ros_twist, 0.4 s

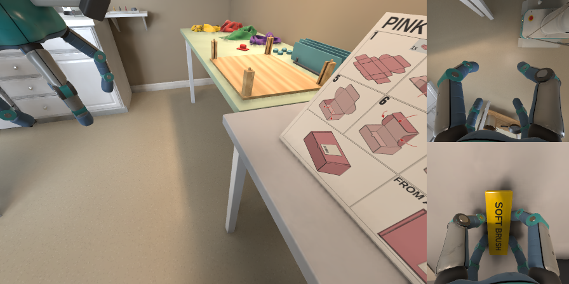R 353 -619 813, 0 1 -100, -59 -80 -1, 50, tips 0 -30 123, 33 0 123, 0 33 123, -30 0 123. L 381 183 985, 14 1 -99, -70 -70 -11, 87, tips 0 50 123, 50 0 123, 0 -50 123, -50 0 123. Base. Head -2 42. Camera 160 -3 1097, 75 -3 -66, -4 -100 0

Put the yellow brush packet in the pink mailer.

right_twist: {linear: {x: 0.003, y: 0.000, z: 0.103}, angular: {x: 0.00, y: 0.00, z: 0.00}}
right_gripper: {position: 0.035}
right_thumb: {thumb_x: 0.000, thumb_y: 0.000, thumb_z: 0.000}
right_index: {index_x: 0.000, index_y: 0.000, index_z: 0.000}
right_middle: {middle_x: 0.000, middle_y: 0.000, middle_z: 0.000}
right_ring: {ring_x: 0.000, ring_y: 0.000, ring_z: 0.000}
left_twist: {linear: {x: 0.000, y: 0.000, z: 0.000}, angular: {x: 0.00, y: 0.00, z: 0.00}}
left_gripper: {position: 0.087}
left_thumb: {thumb_x: 0.000, thumb_y: 0.000, thumb_z: 0.000}
left_index: {index_x: 0.000, index_y: 0.000, index_z: 0.000}
left_middle: {middle_x: 0.000, middle_y: 0.000, middle_z: 0.000}
left_ring: {ring_x: 0.000, ring_y: 0.000, ring_z: 0.000}
cmd_vel: {linear: {x: 0.000, y: 0.000}, angular: {z: -0.002}}
head: {pan: 0.00, tilt: 0.00}
